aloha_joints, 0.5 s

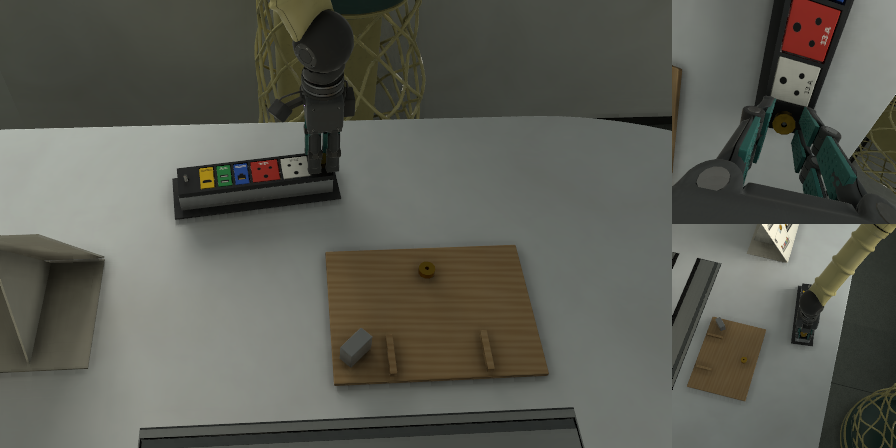R joints 148 22 12 121 136 37 135, 629 -245 71, 0 0 -100, -99 15 0, 32. Torso joints 780. Base. Camera 1429 -487 969, -58 20 -79, 29 96 2
[2.576, 0.381, 0.210, 2.108, 2.372, 0.648, 2.359, 0.29, 0.780, 0.000, 0.000, 0.000]

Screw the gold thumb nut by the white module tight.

[2.506, 0.585, 0.382, 2.109, 2.105, 0.827, 1.542, 0.29, 0.780, 0.000, 0.000, 0.000]
